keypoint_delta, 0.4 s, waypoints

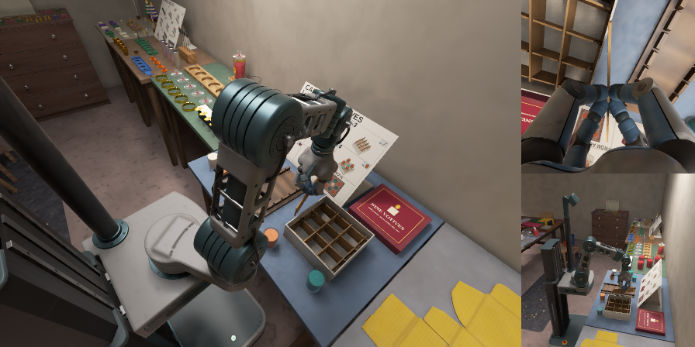R 177 562 466, 0 100 0, -21 0 98, 4, tips 0 -11 157, 12 0 157, 0 12 157, -11 0 156. Base. Camera 694, 3 73 68, 100 -4 0

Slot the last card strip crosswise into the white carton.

R506502463492499503505500495t500514492i479500488m500478487r519500488 B500500500
